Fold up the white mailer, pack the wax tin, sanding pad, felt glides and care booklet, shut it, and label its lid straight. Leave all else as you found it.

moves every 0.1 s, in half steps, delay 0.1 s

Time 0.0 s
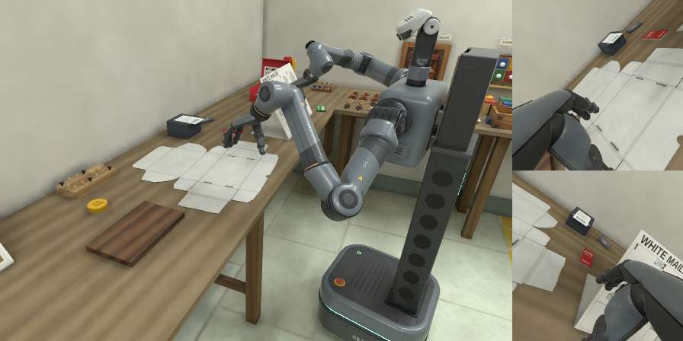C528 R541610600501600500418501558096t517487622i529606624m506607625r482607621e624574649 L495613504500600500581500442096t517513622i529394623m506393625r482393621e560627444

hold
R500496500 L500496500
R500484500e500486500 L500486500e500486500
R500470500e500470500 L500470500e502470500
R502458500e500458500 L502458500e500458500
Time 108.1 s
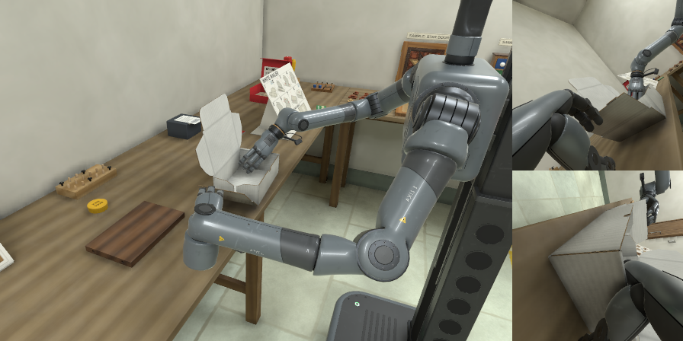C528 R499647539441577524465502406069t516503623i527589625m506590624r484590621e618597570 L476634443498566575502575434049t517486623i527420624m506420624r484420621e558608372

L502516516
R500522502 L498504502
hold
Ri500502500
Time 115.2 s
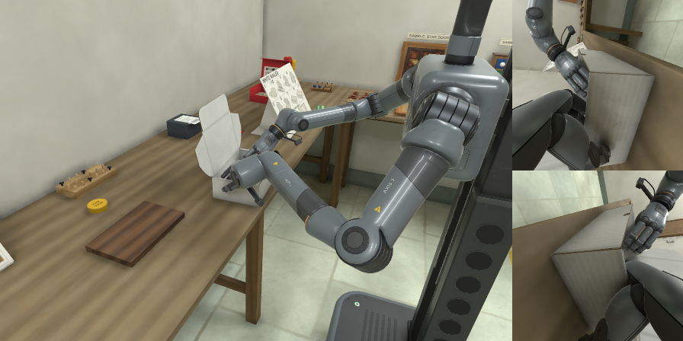C528 R498647539441577523465501406071t516503623i528592625m506590624r484590621e619597570 L480639486439570537458511410019t518470622i525431624m506438625r486439621e554610380

Ri500498500 Lt501486496i499507498m500508497r500503500
Ri500498501 Lt501485496m500508497
L500498502t501484495i500506498m500509497r500502500
Ri500498501 L500496502t501483495i500507499
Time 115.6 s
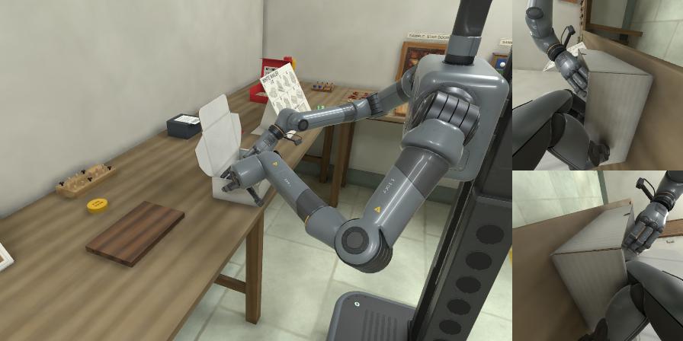C528 R498647539441577523465501406071t516503623i528591624m506590624r484590621e618597570 L480639486439570537458511410014t518468622i525436624m506440625r486442621e554610380

Lt501482494i499508498m500510496r500501500
Lt501480493i499509498m500511496r500502500
Ri500498500 Lt501479492i499510497m500512495
Lt502478492r500502500
Ri500497500 L500500502500502498500t502476491i499510497m500512495
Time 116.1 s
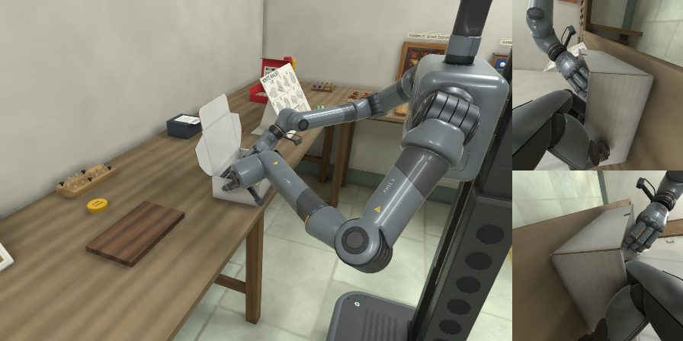C528 R498647539441577523465501406070t516503623i528591625m506590624r484590621e619597570 L480638486439570537458511410013t517468623i525436624m506441626r487444621e554609380

L500500502502502498500r500501500
Ri500497501 L498500502504504498500t502474490i499511497r500504498
L498500500504504498500t502473489m500513494
L498498502504504498500
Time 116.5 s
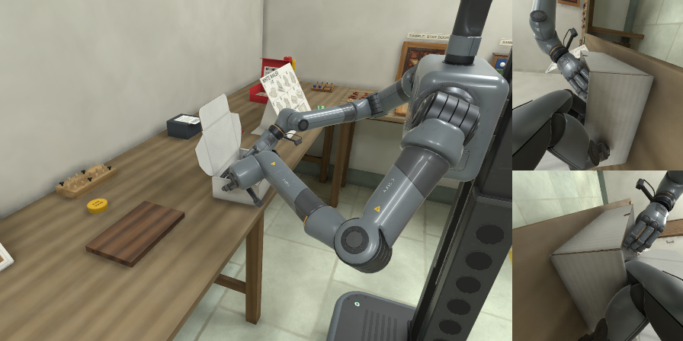C528 R498647539441577523465501406070t516503623i528591624m506590624r484590621e619597570 L480638486440570539457513411013t517468623i525437624m506441626r487445621e553609379

L500500502t503472488i499512495m500514493
Ri500497500 Lt503471487i499513495
hold
Lt503469486i499514495m500515492
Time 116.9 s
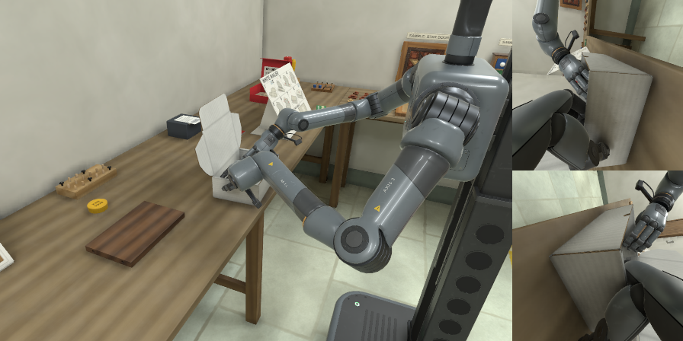C528 R498647539441577523465501406070t516503623i528590625m506590624r484590621e619597570 L480638486441569541455514412012t517468623i525437624m506441626r487445621e553608379

hold
L500500502502502498500t504468485i499515495
L500500502506506498500
L498500500508510498500t504466484i499516494m500516492
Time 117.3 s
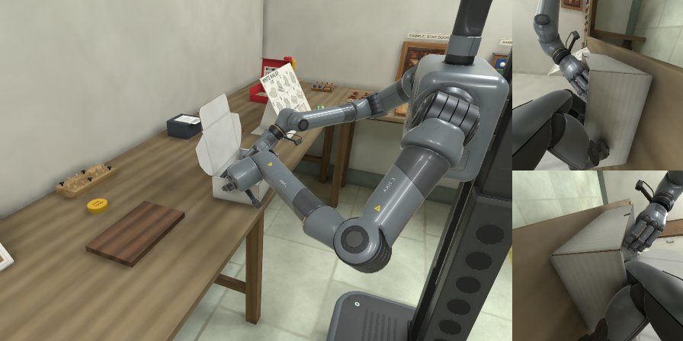C528 R498647539441577523465501406070t516503623i528590625m506590624r484590621e619597570 L480638485442569543454515413012t517467622i525437624m506441626r487445621e553608378

Ri500497500 L498498500510510496500
Ri500497501 L500498502508508496500t504465483i499517493m500517491
hold
Ri500497501 L500498502t505464482i499518493m500518490r500505498
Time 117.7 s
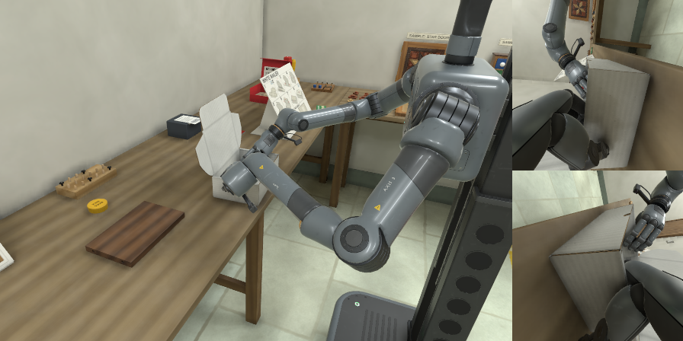C528 R498647538441577523465501406070t516503623i527590625m506590624r484590621e619597570 L480638485446568550449521416011t517467622i525437624m506441626r487444621e552607378

hold
Lt505463481i499519492
hold
L500500502504502498500
R502520504 L500500500508506496500
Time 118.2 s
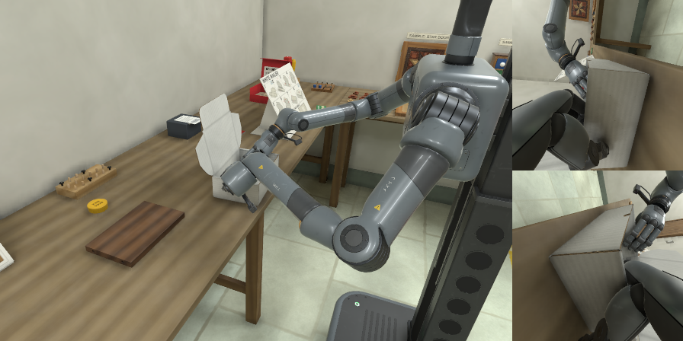C528 R498647539441577523465501406070t516503623i527590625m506590624r484590621e619597570 L480638485446568550449521417011t517466622i525437624m506441626r487444621e552607378

L500500498510510496500e496498500
L500498498510510496500
L500498500508508496500t505464481m500519489
Ri500498500
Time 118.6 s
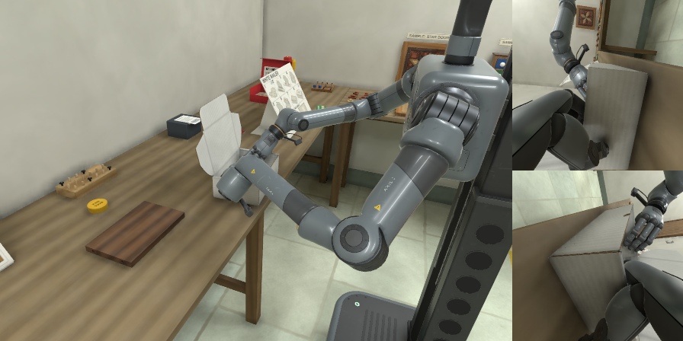C528 R498647538441577523465501406070t516503623i527589625m506590624r484590621e619597570 L480638485450566557445527421011t517466622i525436625m506441626r487443621e551607378

L500498502
hold
Lt504465482m500520488
L498502502500500500500
hold
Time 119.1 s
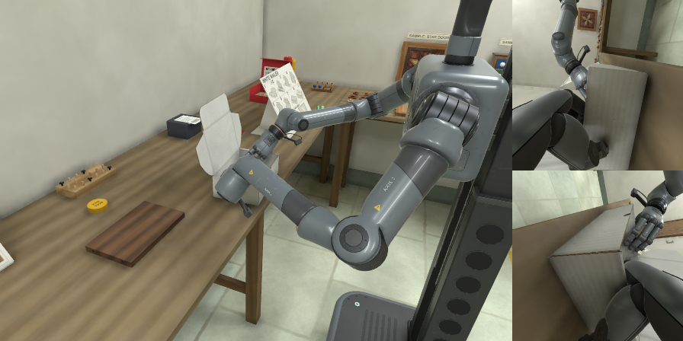C528 R498647538441577523465501406070t516503623i527589625m506590624r484590621e619597570 L480638485451566558444527421011t517466622i525436625m506441626r487443621e551607378

Ri500498500
hold
Lt504469486i499518493m500518490
Lt501485495i500508498m500509496r500503499
Lt500501500i500499500m500499500r500499500
Ri500499500 Li500499500
Lt500501500i500498500m500498500r500498500
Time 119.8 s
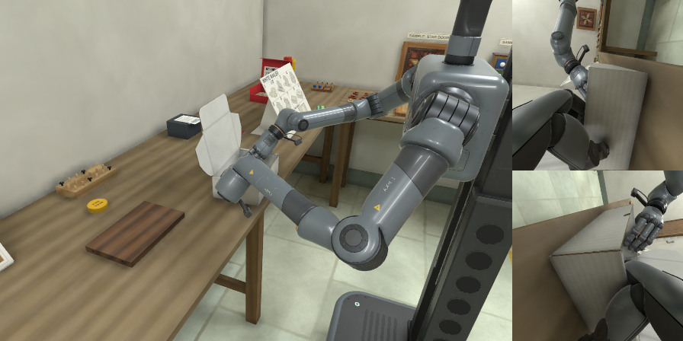C528 R498647538441577523465501406070t516503623i527589624m506590624r484590621e618597570 L480638485451565557445527421014t518468622i525435625m506439627r487443622e551607378

Ri500499501 Lt499500499i500499499m500498499r500497500
L500502500t499502499i500498499m500497499r500496500
Lt499506500i500495499m500490498r499490500
Lt499507501i500495500m500493499r499491500
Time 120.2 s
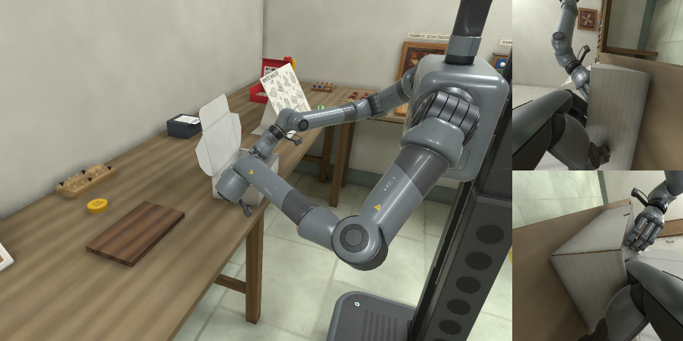C528 R498647539441577523465501406070t516503623i528590625m506590624r484590621e618597570 L480638485451565558444528422022t517471622i526430625m506436626r486439621e551607379

hold
Lt500502501m500500499
Lt500499501m500501500
Ri500498500
L498506502494494502500
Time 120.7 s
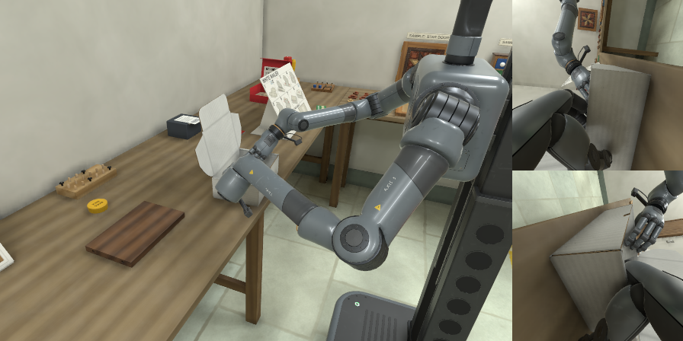C528 R498647539441577523465501406070t516503623i527590625m506590624r484590621e619597570 L480638485451565558444528422032t517477623i526425625m506430624r485431621e551607378

L498510506484484504500i500502500
L500512510478478508500
L500512510478476510500
L500512510478476508500i500503500
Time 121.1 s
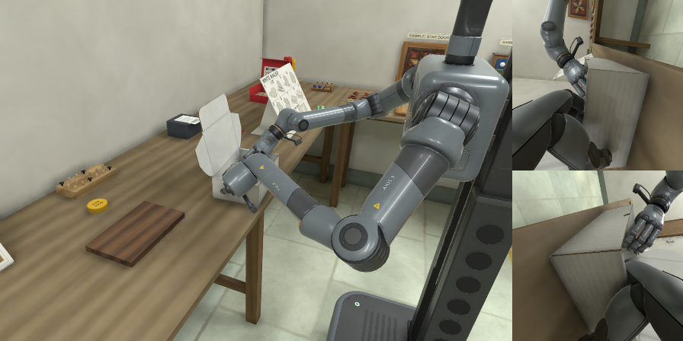C528 R498647539441577523465501406070t516503623i527590625m506590624r484590621e618597570 L480639486444569546452518414031t517475624i526425625m506431625r485431621e551606377

L498514512478476508500
L498514510478476510500i500503499
L496514510476476510500
L496512506484482506500
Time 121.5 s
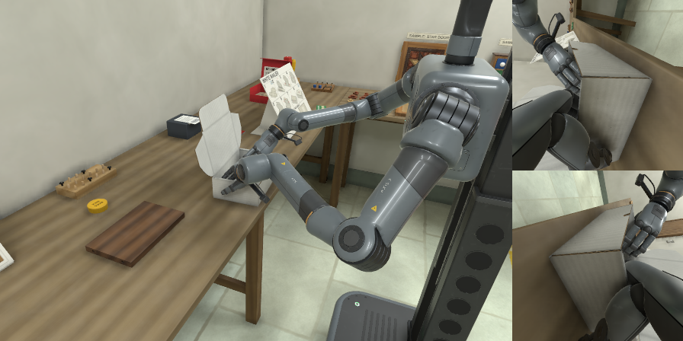C528 R498647538441577523465501406070t516503623i527590625m506590624r484590621e618597570 L480642487433571523468500405030t517475624i526427625m506431625r485431621e554612383

L496506502
L498504500498498500500i500501500
Ri500498501
L496504502i500499501m500502500r500502500
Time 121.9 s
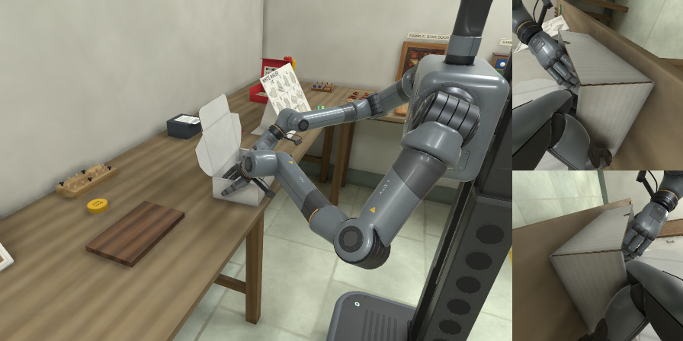C528 R498647538441577523465501406070t516503623i527589625m506590624r484590621e618597570 L480643487431571512476493403030t516475624i526428624m506431625r485431621e556614387

Lm500506500r501506500
Ri500499500
Lt501497499i500502499m500501499r500503499
Lt502480494i499511497m500505497
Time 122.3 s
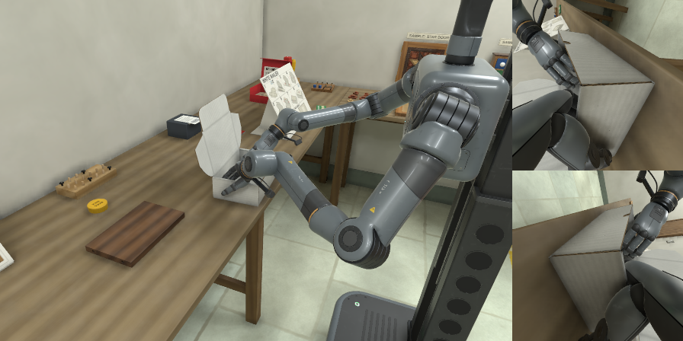C528 R498647538441577523465501406070t516503623i527589625m506590624r484590621e618597570 L480643487431571512475493403029t516476624i526427625m506434625r486436621e555614387

Lt504466487i498519495m500509496
Lt505461482i498523493m500513495
hold
Lt505464482m500513495r500501500
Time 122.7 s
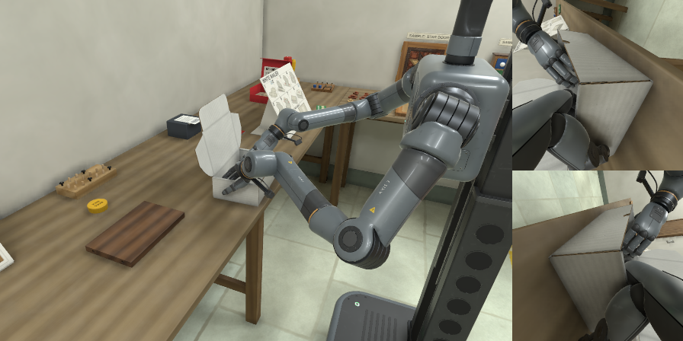C528 R498647538441577523465501406070t516503623i527589625m506590624r484590621e618597570 L479643486431571512476493403018t517468622i525433624m506436624r486436620e555614387

L502500508502502500500t505466483
Ri500502500 L502498508504504500500t505468484i499516494m500512496r500504500
R502518504i500504500 L502494508508508498500t505470485m500512496
Rt501501501i500505500 L502490506512512496500i499514495r500504500
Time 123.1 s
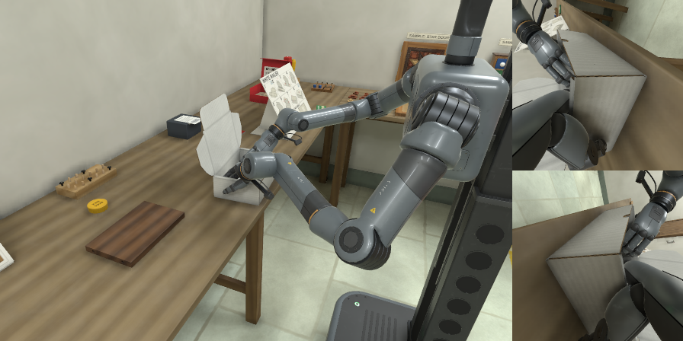C528 R498647539441577523465501406068t516503623i527586625m506590624r484590621e619597570 L479643486430571513475493403004t516461620i525441622m506440622r486437620e556614386

Ri501506500 L502488504514514496500t505469484m500513495
R502520500 L502486504514514496500m500513494r500506498
Ri501507500 L502484504514514496500
L502482502514514496500
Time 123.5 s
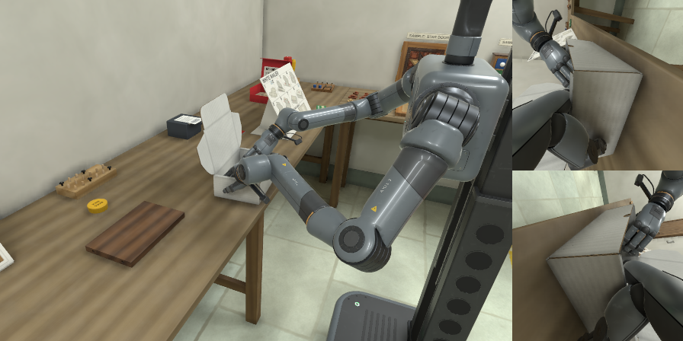C528 R498647539441577523465501406068t517504624i527587625m506590624r484590621e619597571 L479642486434571525466502406003t516460621i525441623m506441624r486439621e553610381

Ri501507499 L502482502514516496500
Ri501508499 L500480502516516496500
R500522500 L500482502
R500522498t500500499 L500486502508506502500
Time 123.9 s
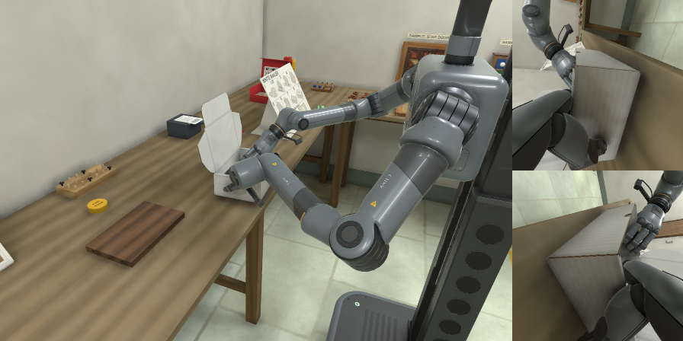C528 R499646539441577523465500406069t517504624i527588624m506590624r484590621e619597571 L480640486440571537458511410003t517461621i525441623m506441624r486440621e550605377

Ri501508500 Lr500507497
hold
Lt505470485i499513495m500511494
L498502502502500504500t503476490i499509497m500509495r500506498
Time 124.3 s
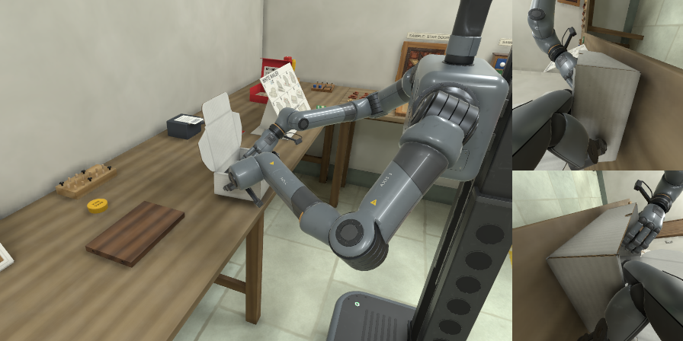C528 R498646539441577522465500406069t517504623i527588625m506590624r484590621e619597571 L480640486441571538457512411004t517461621i525441623m506441624r486440621e550605377

Ri501509499 L498516502496494506500t502483494i500504499m500508496r500505498
L498526502492490506500t501488496i500502499m500507496
R500522500i501510499 L498528502490486508500t501491497i500501499m500507496r500504498
L498526502490486506500t500493498i500500499m500506497
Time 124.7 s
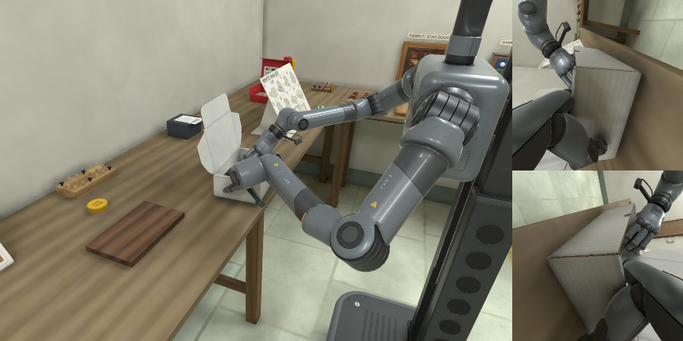C528 R498647539441577523465501406069t517504623i527588625m506590624r484590621e618597571 L479642486438571532461508408005t517461622i525440623m506441624r486440621e551607378

Ri501510499 L500526502490490504500t500494498i500499500m500505497r500502499
L498532500492492502500t501495499
R500520498 L498534498492494500500i500501500m500504498r500501500
L498538496492494500500m500503499
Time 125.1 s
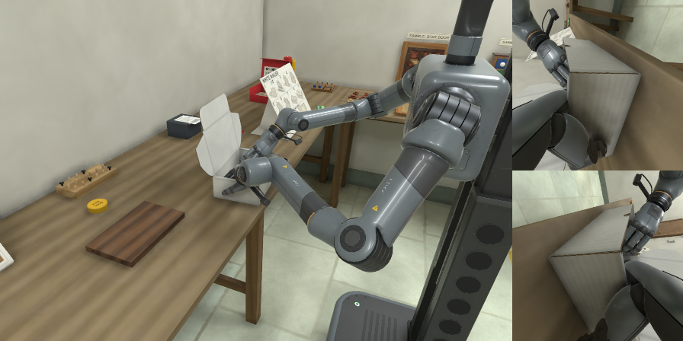C528 R498647539441577524465502407069t517504623i527589625m506590624r484590621e618597570 L479644486432570523469500405006t515463622i525440623m506442623r486441620e554611382

Ri501509499 L496542496492494500500t503492498m500504499
R500520496 L496540494t503491497i500501500m500502500
L496538494
hold
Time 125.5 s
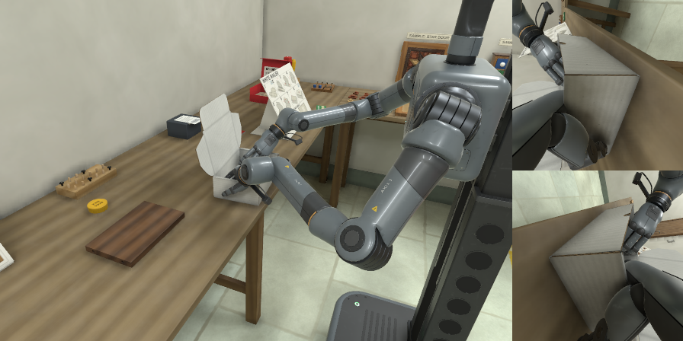C528 R499647540441577524464502407070t517504623i528590625m506590624r484590621e618597570 L479645486432571518471497404006t515464623i525441623m506442623r486441620e555612384

hold
R506474494t500506501i500500499m500496500r500497500 L496536494498498502500
R514428492t500512500i499492500m500490500r501491500
R510396494502502498500t500512500i499487500m500488500r501489500
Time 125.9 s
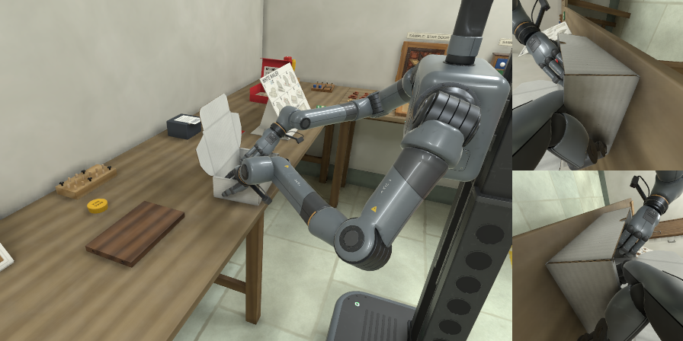C528 R500645539442578524464502407071t517504623i528595624m506589624r484590621e619597571 L479646486432571518472497404006t515463622i525441623m506441623r486441620e555613384

R510402492496506498500t500504500i499486500m500495500r501490500
R502412492492514498500t500503500i499495500m500496500
R496420492488522498500i500495500 Lt503492498
R492428492484528500500t500509499i500496500m500496499
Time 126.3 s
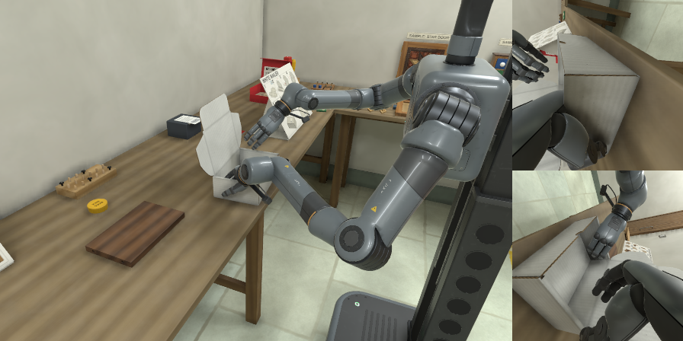C528 R503623537444579525459500409049t517514624i526579624m506579625r485578621e621591575 L479646486432571518472497404006t515463622i525441623m506441624r486441620e555613384

R488434490482530500500t499500500i500498500m500499500
R486436490482532498500t500509499i500495500m500497500
R486436490482532498500t500497500i500501500m500501500
R486436490482534500500m500501500
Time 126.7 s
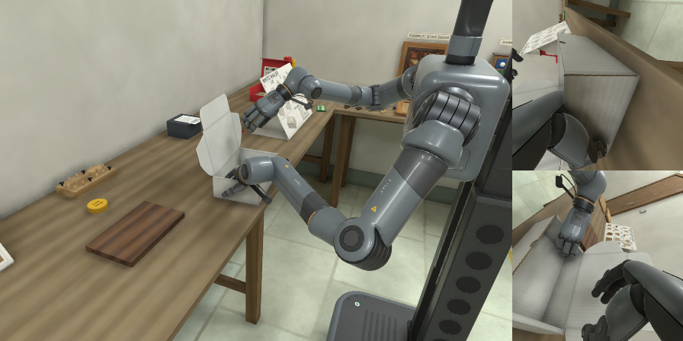C528 R502606535451583527437489423038t517520623i526575624m506576624r485577621e618591574 L479646486432571518472497404006t515463622i525441623m506441624r486441620e555613384

R488438490482534500500
R488436492482532498500
R486438492480532498500
R486436492480534500500
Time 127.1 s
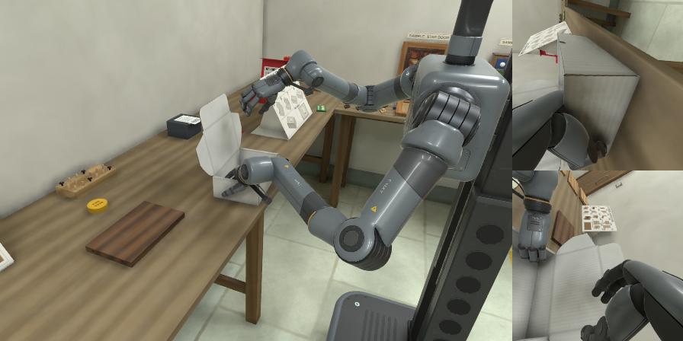C528 R500593533458587527422481440044t517517623i526577624m506577624r485577621e611592572 L479646486432571518472497404006t515463622i525441623m506441624r486441620e555613384

R486438490482534500500
R482440490482532498500
R478444492482532498500
R468454494482532500500
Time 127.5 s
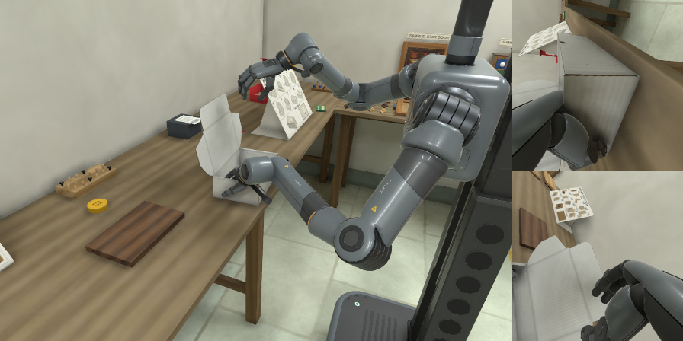C528 R498577530466591523409474468044t517516623i526577624m506577624r485577621e600589568 L479646486432571518472497404006t515463622i525441623m506441624r486441620e555613384

R458466494482532500500
R446478495482534498500
R436486495482534498500
R426496495482532500500
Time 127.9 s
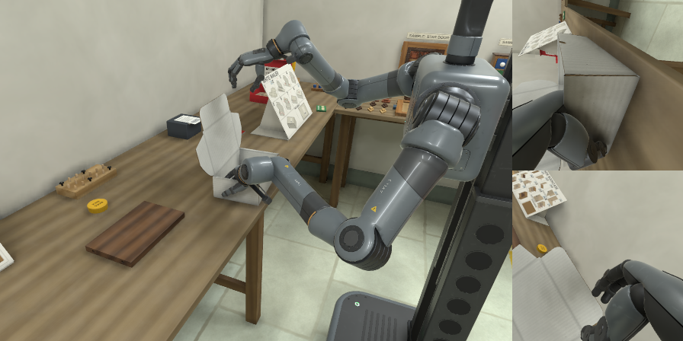C528 R491570528472594518404472493044t517516623i526577624m506577624r485577621e588584562 L479646486432571518472497404006t515463622i525441623m506441624r486441620e555613384

R418504495482532500500
R416508497482532500500
R422508497484530500500
R448508499490518500500
